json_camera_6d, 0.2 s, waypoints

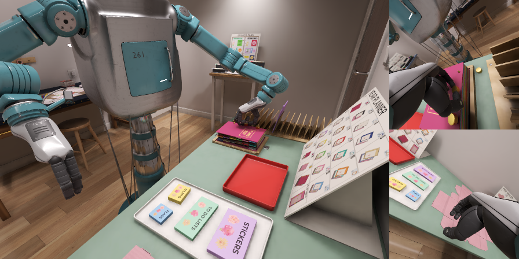R -253 109 392, 2 90 44, 73 29 -63, 33, tips 15 23 124, 21 71 125, 4 71 125. L 229 -14 872, 2 90 43, 100 -3 1, 5, tips 18 -32 106, 18 -60 108, 6 -44 73. Base. Camera 427, -2 -90 -44
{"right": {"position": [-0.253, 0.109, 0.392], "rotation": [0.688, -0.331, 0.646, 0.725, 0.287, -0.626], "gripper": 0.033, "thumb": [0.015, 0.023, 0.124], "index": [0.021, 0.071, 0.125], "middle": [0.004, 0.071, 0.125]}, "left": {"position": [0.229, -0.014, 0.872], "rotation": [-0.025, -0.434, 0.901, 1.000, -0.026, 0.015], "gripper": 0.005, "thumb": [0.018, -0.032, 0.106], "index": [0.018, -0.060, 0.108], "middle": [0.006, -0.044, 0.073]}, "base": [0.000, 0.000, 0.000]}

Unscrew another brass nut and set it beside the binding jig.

{"right": {"position": [-0.253, 0.109, 0.393], "rotation": [0.688, -0.331, 0.646, 0.725, 0.287, -0.626], "gripper": 0.033, "thumb": [0.015, 0.022, 0.124], "index": [0.021, 0.071, 0.125], "middle": [0.004, 0.072, 0.126]}, "left": {"position": [0.231, -0.014, 0.873], "rotation": [-0.483, -0.371, 0.793, 0.875, -0.232, 0.425], "gripper": 0.000, "thumb": [0.018, -0.036, 0.104], "index": [0.020, -0.052, 0.105], "middle": [0.006, -0.044, 0.070]}, "base": [0.000, 0.000, 0.000]}
